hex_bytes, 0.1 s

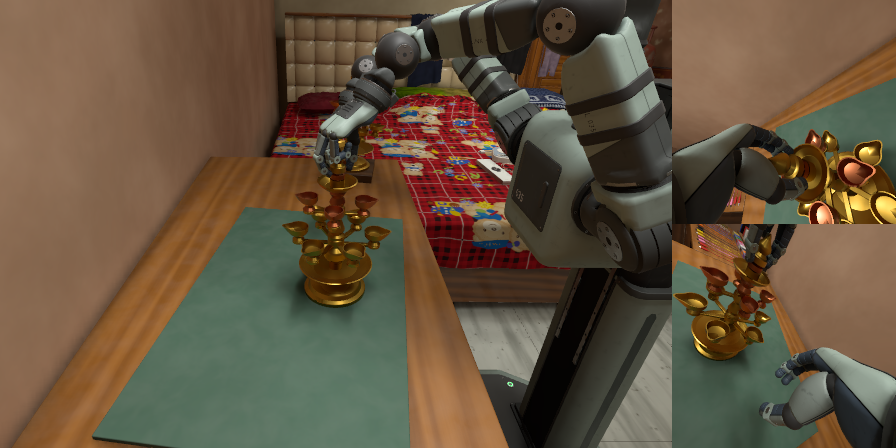R 15 339 873, 9 99 -12, -83 1 -56, 35, tips 13 16 104, 20 63 105, 5 63 105, -8 34 55. L 9 274 673, 0 100 0, 87 0 50, 30, tips 13 -17 104, 20 -60 105, 5 -61 105, -9 -33 55. Base. Camera 547, 1 50 87, 100 -2 0

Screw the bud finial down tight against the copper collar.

8038038008008008009028008008008008008008008008008008008008008008008068047E3B838017EC80080082380080081E800800800800800800800
